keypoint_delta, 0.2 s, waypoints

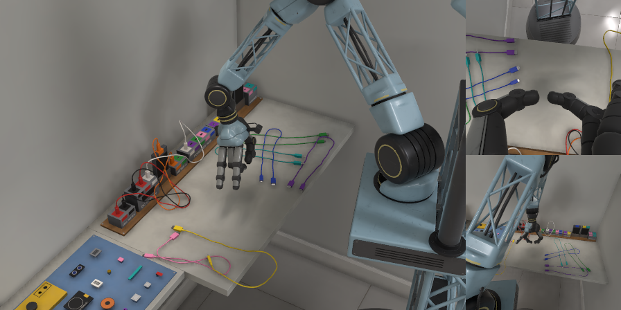R 22 1333 1669, 29 95 -11, -45 3 -89, 13, tips 0 -19 157, 30 125 157, 0 17 160, -30 125 157. Base. Camera 2290, -1 61 79, 100 2 0

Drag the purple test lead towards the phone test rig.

R601507542464509471428505493t500500500i500500500m500500500r500500500 B500500500
